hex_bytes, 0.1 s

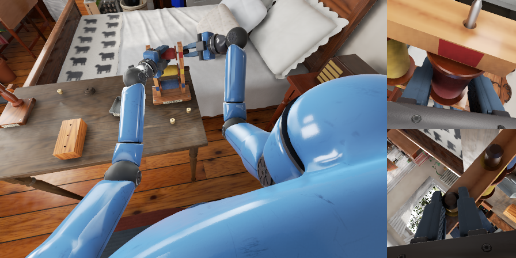R -26 421 666, -79 46 41, 11 76 -64, 20. L -120 423 649, 36 19 92, -3 -98 21, 45. Base. Camera 668, 0 84 54, 100 0 0

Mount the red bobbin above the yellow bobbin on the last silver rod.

800800800800800800FEB800800800800800800518800800800
